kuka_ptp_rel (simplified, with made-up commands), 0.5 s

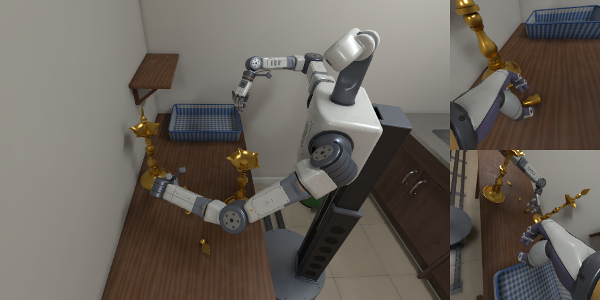R joints 94 87 -93 115 117 -65 -47, 419 -330 1085, 0 -1 -100, 35 94 -1, 18, tips 15 30 124, 24 63 125, 6 63 125, -10 41 66, -21 39 59. L joints 44 15 -33 52 75 -66 -28, 627 81 843, -33 -37 -87, -74 67 0, 42, tips 15 -19 124, 24 -76 125, 6 -75 125, -10 -40 66, -22 -39 59. Torso joints 769. Base. Camera 261 772 1721, 16 -75 -64, -97 -24 4

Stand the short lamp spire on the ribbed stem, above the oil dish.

R: PTP_REL {A1 0.01, A2 0.00, A3 0.01, A4 0.04, A5 -0.02, A6 0.00, A7 0.05}
R: GRIP(18.7)
L: PTP_REL {A1 -0.90, A2 -0.51, A3 -0.08, A4 -0.45, A5 -0.21, A6 1.01, A7 -0.73}
L: GRIP(41.5)
